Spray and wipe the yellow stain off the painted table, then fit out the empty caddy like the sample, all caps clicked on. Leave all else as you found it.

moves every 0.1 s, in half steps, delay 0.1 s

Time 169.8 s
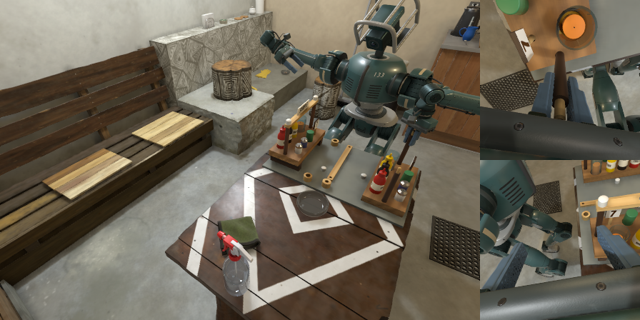C538 R570610571573556461452501412092e557609655 L671656470501600499459501591017e743618467

L500510500
L500510500
L500508500
hold
hold
L500500500
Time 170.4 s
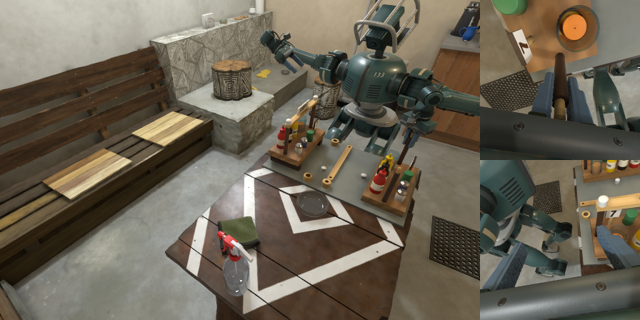C538 R570610571573556461452501412092e557609655 L671658470501600499459501591017e743618467

hold
hold
hold
L500500500500500500527
hold
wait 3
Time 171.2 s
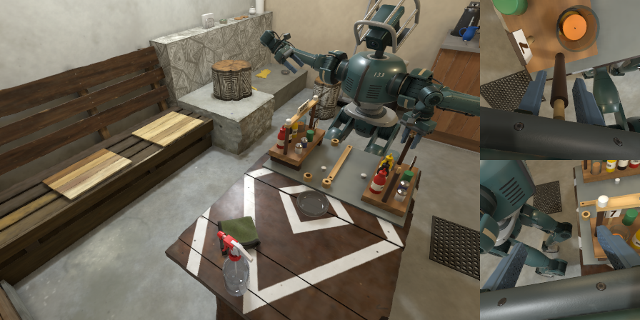C538 R570610571573556461452501412092e557609655 L671658470501600499459501591040e743618467

hold
L500496500
L500468500
L496438498
L484424489500496500500
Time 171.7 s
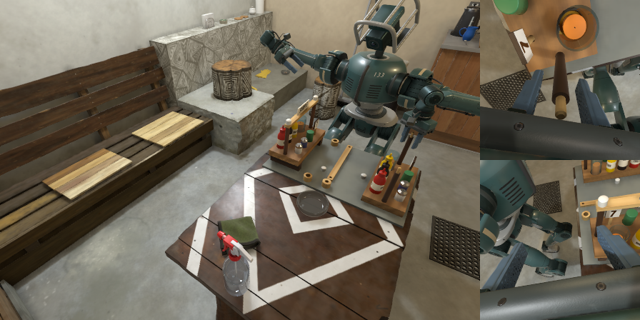C538 R570610571573556461452501412092e557609655 L671656470501600499459501591044e743618467

L467430486500492500500
L437470495500484500500
L413516508499476498500
L402544518499474498500e415472471
L401548523500474500500
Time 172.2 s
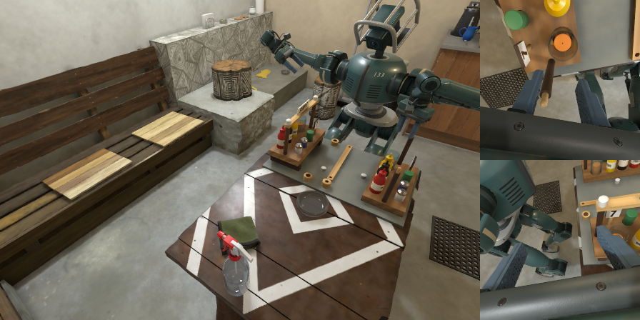C538 R570610571573556461452501412092e557609655 L659645469502600499449502586044e729610460

L403546527499474503500
L402548529499474503500
L401548528499474503500
L401548528501474502500
L406548527501476502500e401502504
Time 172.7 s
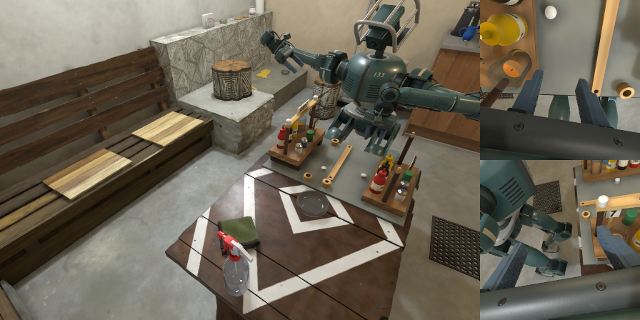C538 R570610571573556461452501412092e557609655 L633657476502600499430502572044e703607456

L412544526498478501500e407502510
L428536520498480501500e427504511
L448526515499486503500
L473514506501492502500
hold
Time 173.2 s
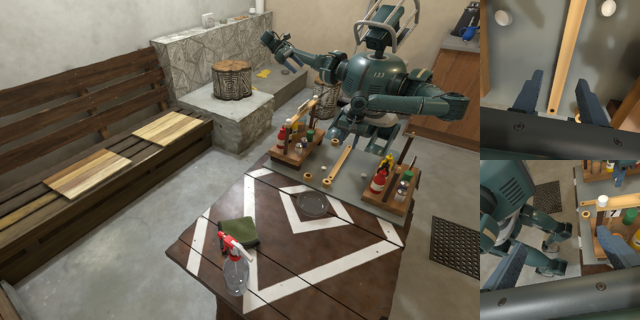C538 R569610571573556461452501412092e557610655 L612667481501600499418502558044e682608458

hold
hold
hold
hold
L500524500498502501500
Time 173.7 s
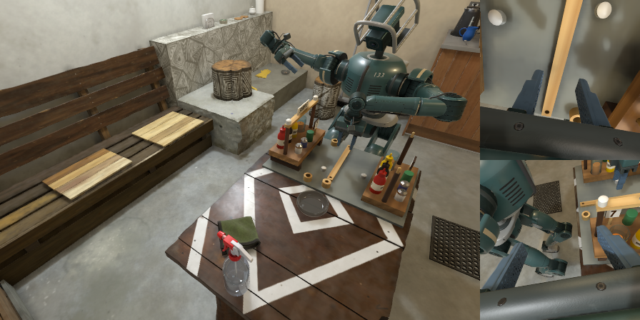C538 R570610571573556461452501412092e557610655 L611668481501600499417501556044e681608458

L501548502
L501562502
L503562501
L500562500
L500558500
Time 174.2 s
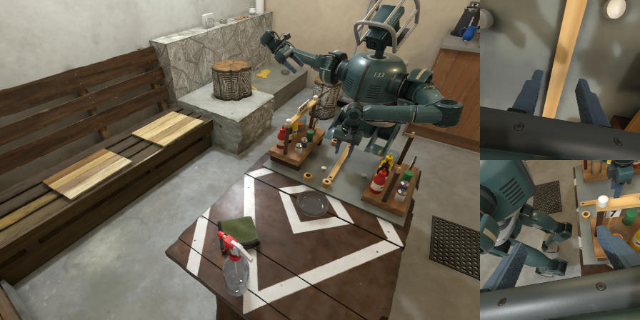C538 R570610571573556461452501412092e557610655 L611681482501600499418502557044e680613457

L500550500
L500540500
L500522500
hold
hold
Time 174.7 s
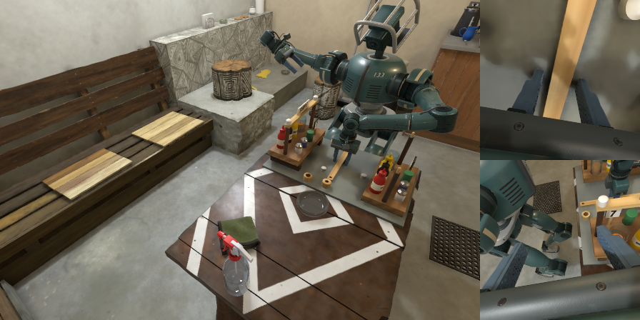C538 R570610571573556461452501412092e557610655 L611691482501600499418501557044e679619457

L500500500500500500473
hold
hold
hold
hold
hold
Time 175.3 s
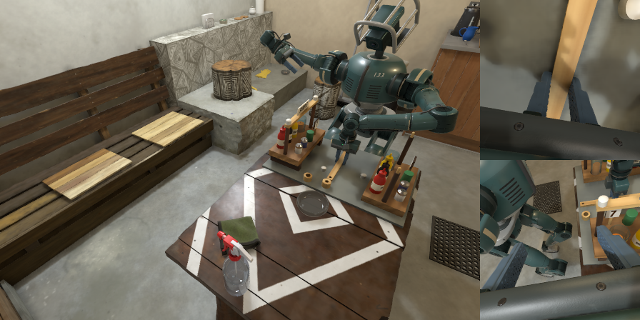C538 R570610571573556461452501412092e557610655 L611691482501600499418501557023e679619457

L501494497
L510472489500500500490
L520446480e530468495
L536428467
L548422453
L554422447
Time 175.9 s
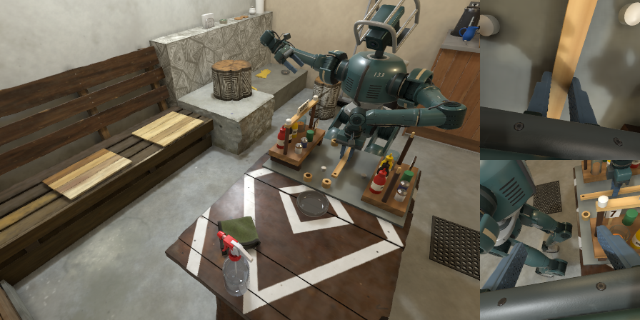C538 R570610571573556461452501412092e557609655 L615681478501600499418501557023e685614456

L555424446
L556422447
L556422447
L554422447500502500500
L554424447e553482509
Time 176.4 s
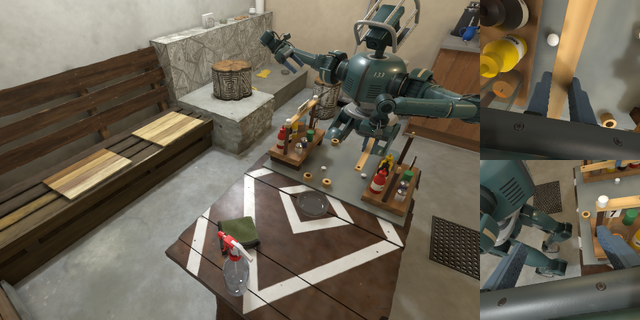C538 R570610571573556461452501412092e557609655 L630661464501600499418501557023e704608456

L555424446e547480510
L555424446e540482510
L555432446
L554448447
L542480459501502497500
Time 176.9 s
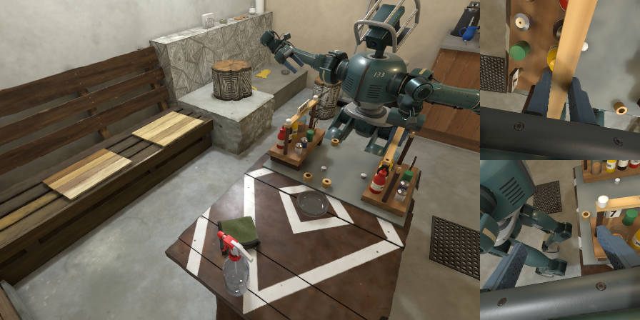C538 R570610571573556461452501412092e557609656 L645641450500600499418501558023e716604458

L529506472
L515514486
hold
hold
hold
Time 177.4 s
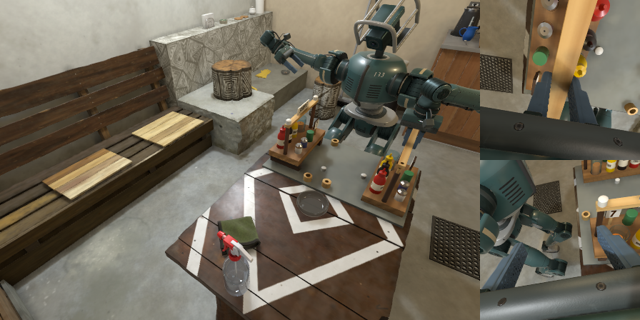C538 R570610571573556461452501412092e557609656 L652640443502600500419501558023e721606459

L500502500
L499506498
L499510498
L497512499
L498512501
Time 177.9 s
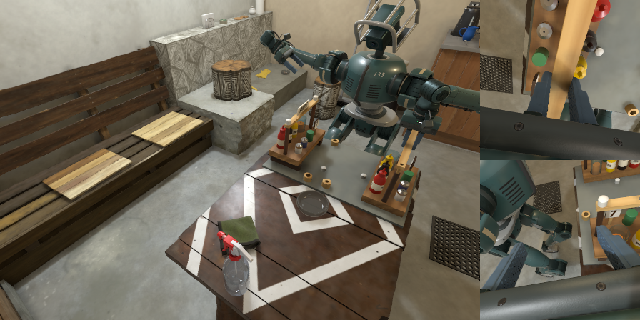C538 R570610571573556461452501412092e557609656 L652641443502600500419502558023e721606458

L500512500
L500512500
L500512500
L500512500
L500512500
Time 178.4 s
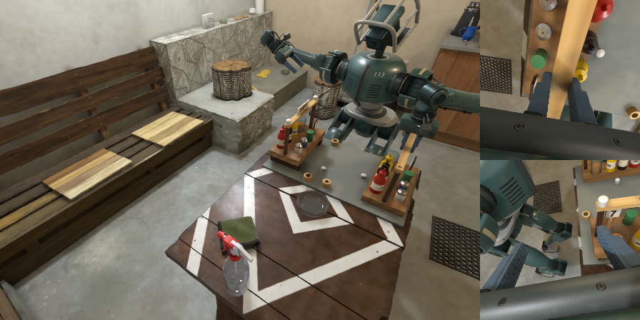C538 R570610571573556461452501412092e557609656 L651644443502600500419502558023e721608458

L500512500
L500510500
L500510500
L500510500
L500508500
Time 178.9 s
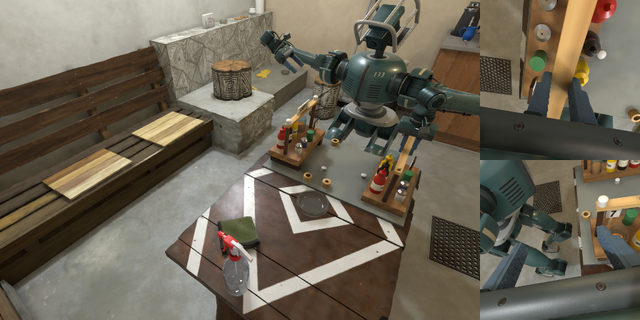C538 R570610571573556461452501412092e557609656 L651647443502600500419502558023e721609458

hold
hold
L500502500500500500521
hold
hold
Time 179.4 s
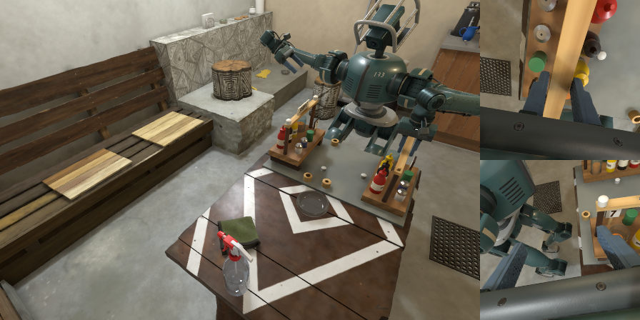C538 R570610571573556461452501412092e557609656 L651648443501600499419502559033e722609458

hold
L498494501
L488472508
L476454515500498500500
L464456521500488500500e466472498
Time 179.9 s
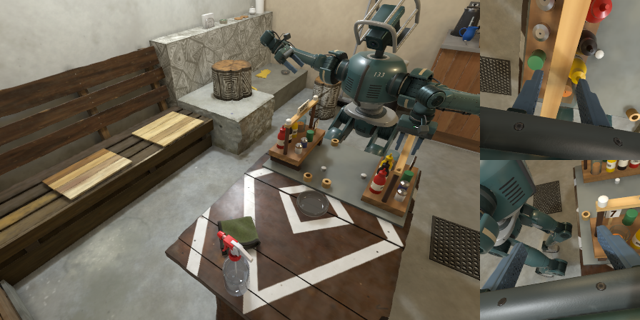C538 R570610571573556461452501412092e557609656 L650644444501600499419501558044e721608458

L460474523497478499500e464472499
L469488518496470500500e474480500
L482496509493466500500
L489500505493464500500
L491500504494464502500
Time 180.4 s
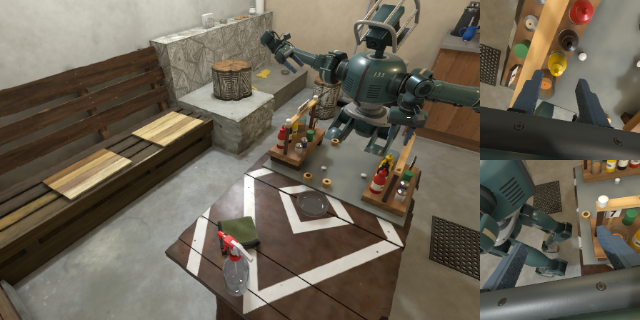C538 R570610571573556461452501412092e557609655 L642639448502600495407504537044e713603458

L489500505496464500500
L490500506494464499500
L490500506493464500500
L492500505493464500500
L491500504494464502500
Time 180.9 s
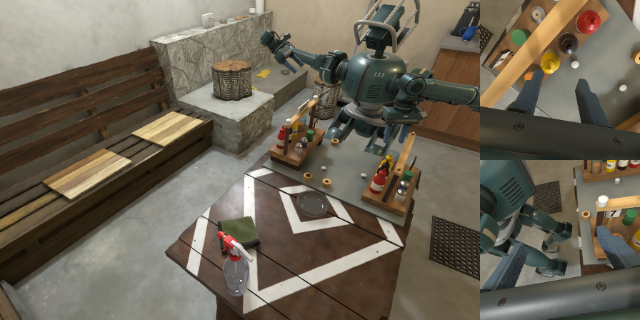C538 R570610571573556461452501412092e557609655 L640639449504599490400504505044e710601458

L491500504494464502500
L492500505494464499500
L490500506494464499500e483484504
L490500506493464500500
L492498505494464502500
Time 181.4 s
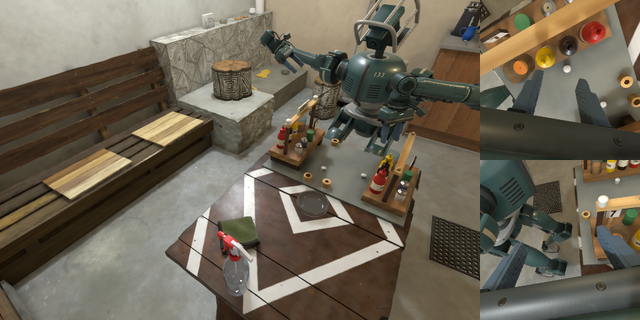C538 R570610571573556461452501412092e557609655 L637639451508599486404504472044e706599458

L492500505496464500500
L490504506494464499500
L488522508493464500500
L487544509493468500500
L487576509497478499500
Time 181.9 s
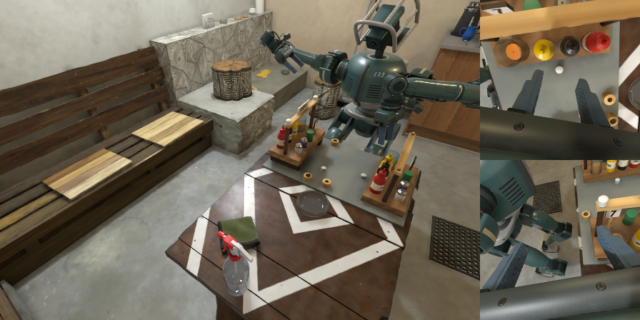C538 R570610571573556461452501412092e557609656 L634642452512598484418500442044e702597459

L485596510500490500500
L487606509e485532491
L487604509
L488600508
L488592508
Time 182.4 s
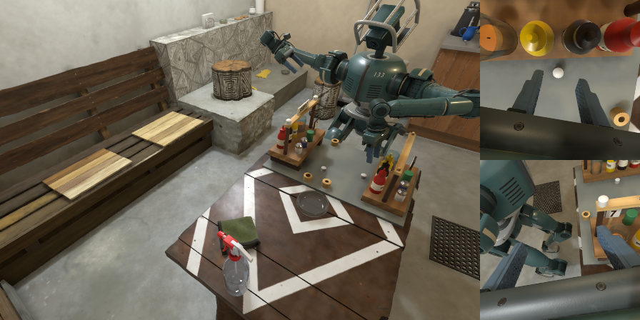C538 R570610571573556461452501412092e557609656 L631667455514598484423500437044e697604456

L491572504
L492550503
L497526502
hold
hold
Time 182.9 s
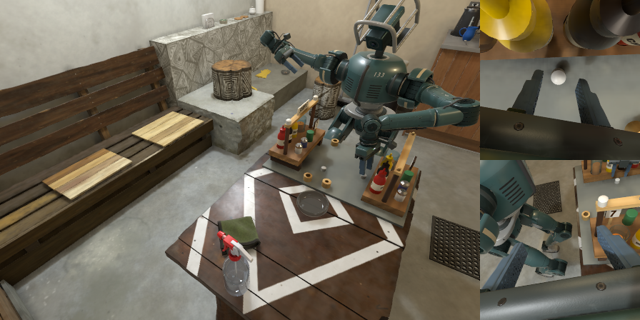C538 R570610571573556461452501412092e557609655 L629682456514598484422500437044e693611455

hold
L502518499
L503536498
L503544498499500498500
L499534498
L500520500
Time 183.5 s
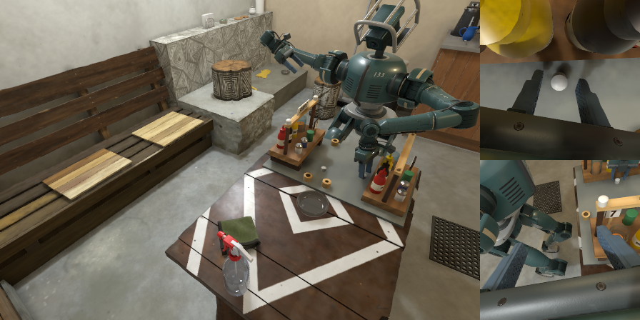C538 R570610571573556461452501412092e557609655 L629687456514598483422500437044e693614455

L500506500
hold
hold
L500500500500500500460
L500500500500500500460
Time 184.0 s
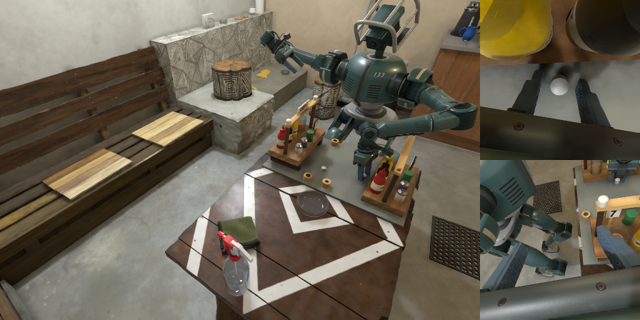C538 R570610571573556461452501412092e557609655 L629690456514598483422500437044e692615455

L500500500500500500460
hold
hold
hold
L500484504
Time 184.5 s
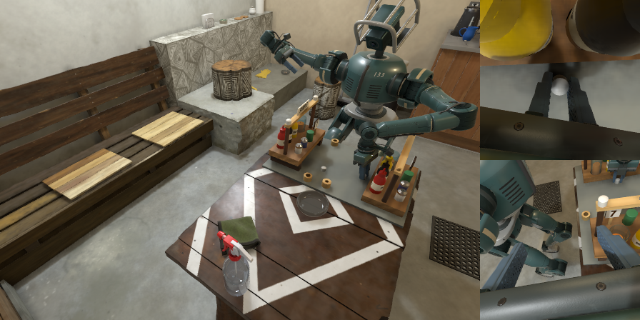C538 R570610571573556461452501412092e557609655 L629690456514598483422500437021e692615455

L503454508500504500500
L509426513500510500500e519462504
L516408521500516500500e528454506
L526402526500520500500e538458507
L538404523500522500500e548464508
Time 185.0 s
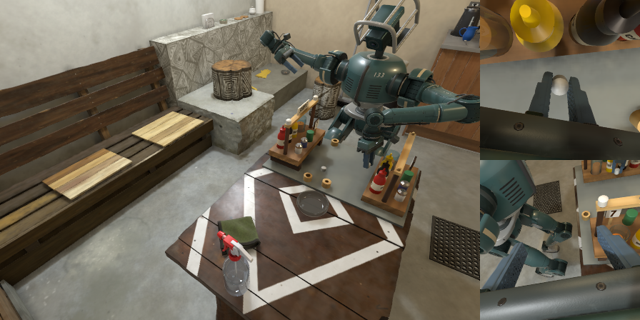C538 R570610571573556461452501412092e557610655 L631673459512598482417500444021e696609456

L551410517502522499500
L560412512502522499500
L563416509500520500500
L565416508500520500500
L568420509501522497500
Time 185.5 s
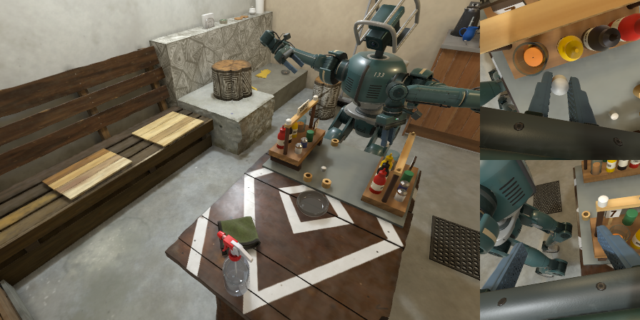C538 R570610571573556461452501412092e557609655 L646650463508598480408499461021e712602458

L571424511501522497500
L577442517502522499500
L583466523502520499500e574518524
L573492522502516499500
L553512516501510497500
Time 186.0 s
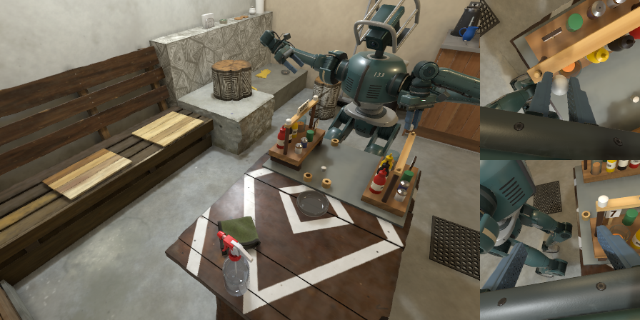C538 R570610571573556461452501412092e557609655 L665635468504598479402500480021e731603463

L530518509499506498500
hold
hold
hold
hold
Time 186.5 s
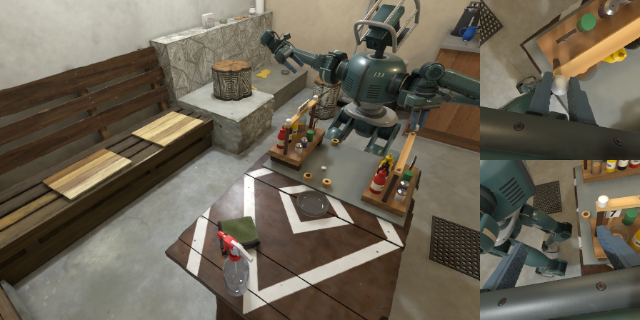C538 R570610571573556461452501412092e557609655 L671638469504598479401500484021e738608465

L500510500
L502518499
L502522499
L500522500
L497518499
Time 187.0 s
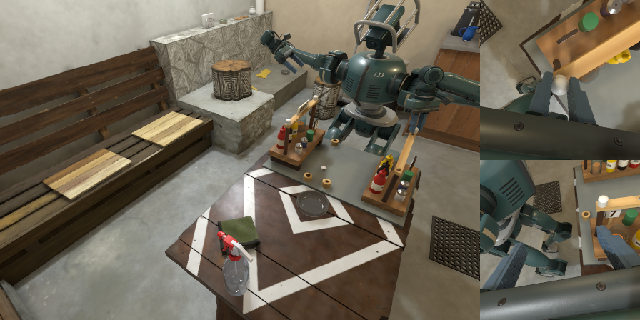C538 R570610571573556461452501412092e557609655 L671641469504598479401500483021e738609465

L500514500
L500512500
L500516500
L500522500
L500524500
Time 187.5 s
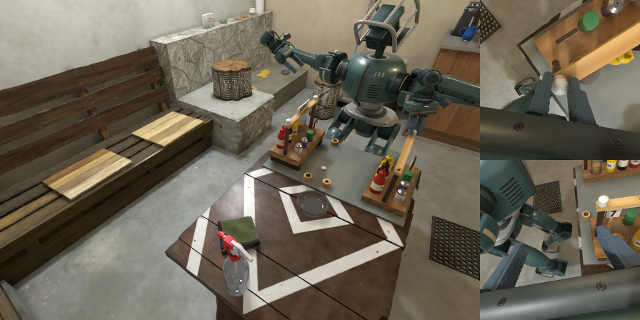C538 R570610571573556461452501412092e557609655 L671644469504598478401500483021e739610465

L502524499504500500500
L502518499
L502510499
L500500500
L500498500
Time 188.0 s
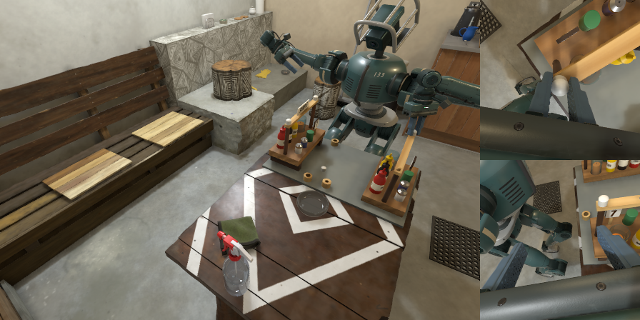C538 R570610571573556461452501412092e557609656 L671644469504598479401500483021e739611465

hold
hold
hold
L500498500500500500521
hold
hold
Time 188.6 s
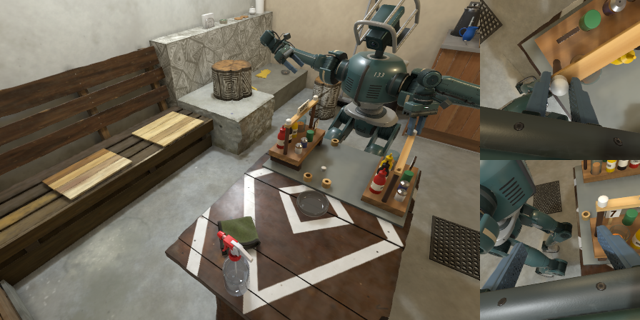C538 R570610571573556461452501412092e557609655 L671644469504598480401501483030e739611465

hold
L497496499
L488474500500504500500
L474450500500508500500
L442446499504514500500e444448486
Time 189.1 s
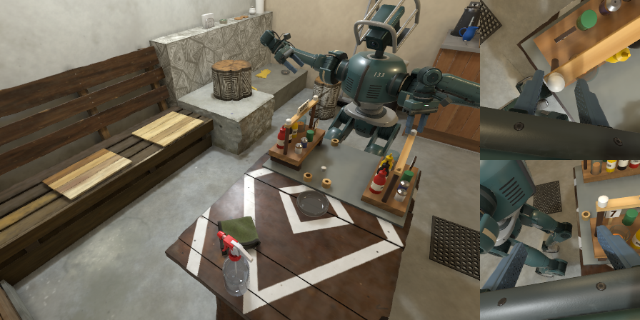C538 R570610571573556461452501412092e557609655 L669640469503598480401500485042e738609465

L413462498506522498500e423442483
L400496500506526498500
L400528503506526498500
L405552499507526500500
L409564499507526500500
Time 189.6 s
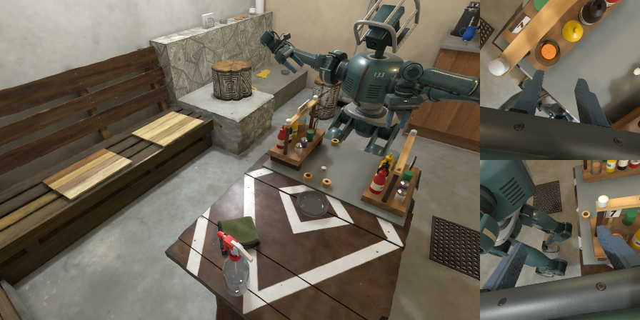C538 R570610571573556461452501412092e557609655 L646637469502599485400503506042e719598460

L412568499506524498500
L412568499506524498500e423510490
L412568499507524500500e423514495
L412566499506524501500
L413566498506524501500
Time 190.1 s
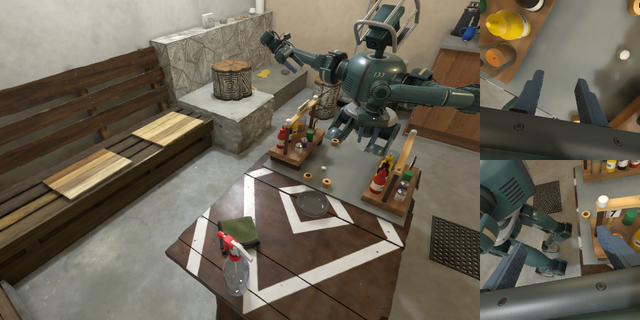C538 R570610571573556461452501412092e557609655 L623655469501600491404503528042e698601457

L412566499507526500500
L412568499506526498500
L413568501504524500500
L416564499506522501500
L423560499506522501500
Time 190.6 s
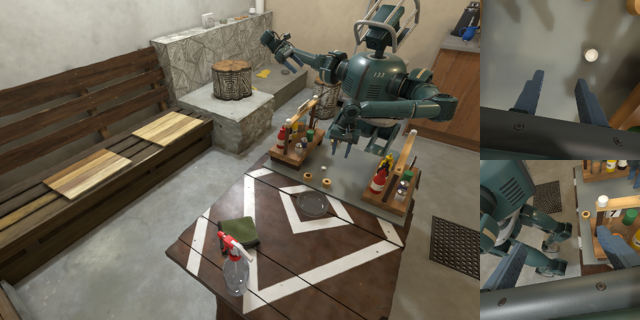C538 R570610571573556461452501412092e557609655 L600672469501600496413503548042e675609460

L438548499504518500500
L455536500503514501500
L477518498
L493506497
hold
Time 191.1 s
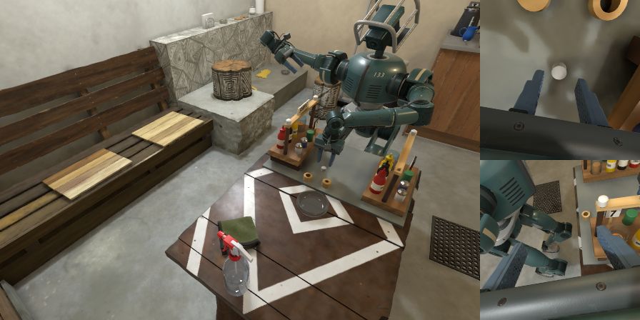C538 R570610571573556461452501412092e557609655 L588681469501600500419501559042e662617465

L500502500
hold
hold
L502522499
L503542501499500498500
L503548501
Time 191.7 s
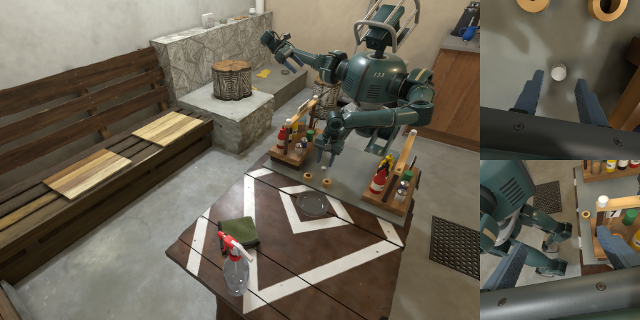C538 R570610571573556461452501412092e557609655 L588683469501600499419501559042e662618465

L500538500
L502522499
L499508498
hold
L500500500
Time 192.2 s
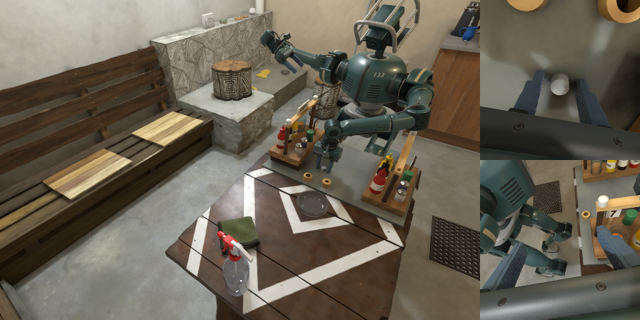C538 R570610571573556461452501412092e557609655 L589691469502600499419502559042e661622465

L500500500500500500460
L500500500500500500460
L500500500500500500460
hold
hold
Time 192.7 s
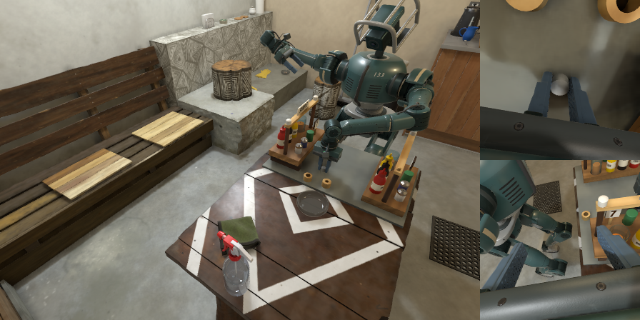C538 R570610571573556461452501412092e557609655 L589691469502600499419502559021e661622465

hold
L502496499
L510474489
L518448476e520468490
L532434458e537460483
L547434444502500499500
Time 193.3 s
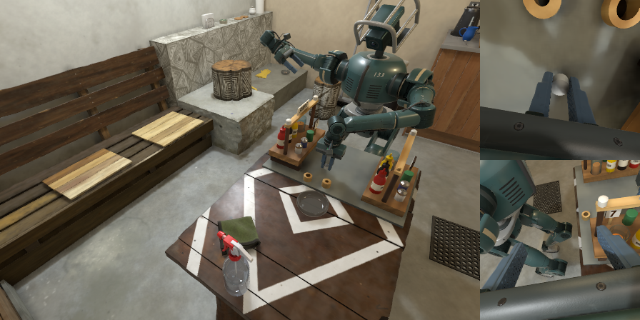C538 R570610571573556461452501412092e557609655 L591684466501600499419502559020e663618464

L553432435
L553432435
L553430435
L552432436
L552432436
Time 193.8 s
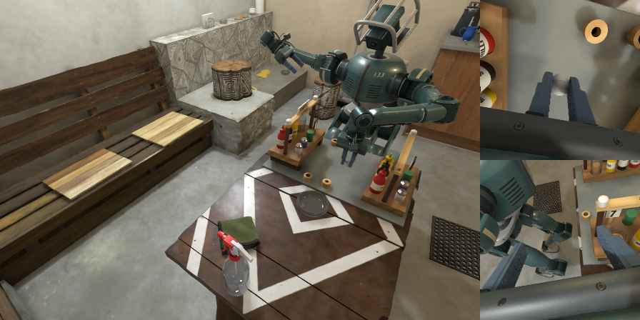C538 R570610571573556461452501412092e557609655 L605666449502600500419501559020e677610459

L553432435
L553432435
L553432435
L553432435
L552434436
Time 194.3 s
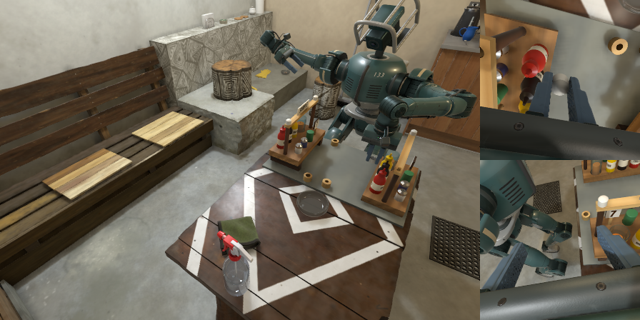C538 R570610571573556461452501412092e557609655 L619648432502600500419501558020e687605458

L552442436
L550454437e506478506
L540484451
L527508468
L514514484500500500500
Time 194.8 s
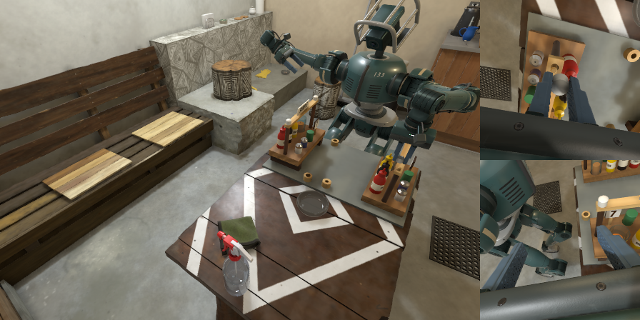C538 R570610571573556461452501412092e557609655 L631637417502600501419501558020e690600458

L503506493
hold
hold
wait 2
L499510503
L499520503
